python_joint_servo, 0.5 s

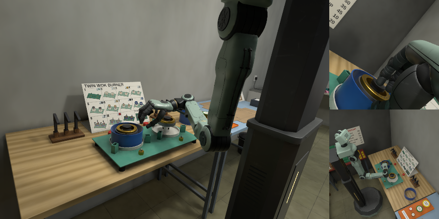R joints 29 -4 108 79 -102 -80, 455 62 151, 25 59 -77, 23 74 64, 28, tips 18 24 148, 28 71 150, 4 69 147, -13 48 80. Torso joints 675. Base. Camera -247 589 503, 70 -65 -30, -66 -75 10
arm.servo_j([0.506, -0.061, 1.884, 1.380, -1.775, -1.402])
arm.gripper.move(0.028)
arm.move_thumb(0.018, 0.024, 0.148)
arm.move_index(0.028, 0.071, 0.150)
arm.move_middle(0.004, 0.069, 0.147)
arm.move_ring(-0.013, 0.048, 0.080)
torso.move(0.675)
base.move(0.000, 0.000, 0.000)

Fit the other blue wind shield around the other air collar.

arm.servo_j([0.533, -0.051, 1.942, 1.399, -1.789, -1.332])
arm.gripper.move(0.025)
arm.move_thumb(0.019, 0.033, 0.149)
arm.move_index(0.030, 0.075, 0.151)
arm.move_middle(0.008, 0.076, 0.150)
